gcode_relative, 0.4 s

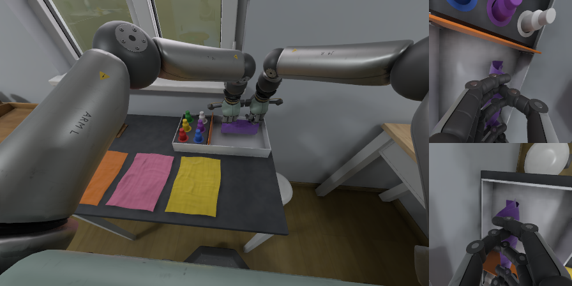R 717 -125 119, 33 5 -94, -92 -18 -34, 0, tips 0 9 139, 23 -5 141, 0 20 147, -23 -13 140. L 695 -10 117, 33 6 -94, 93 17 34, 0, tips 0 6 139, 23 8 141, 0 -3 148, -23 12 140. Base. Head 5 48. Camera 135 6 571, 66 6 -75, 9 -100 0

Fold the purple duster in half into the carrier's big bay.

T1 G91 G1 X0.9 Y0.5 Z1.9
T2 G91 G1 X0.9 Y-0.1 Z1.5
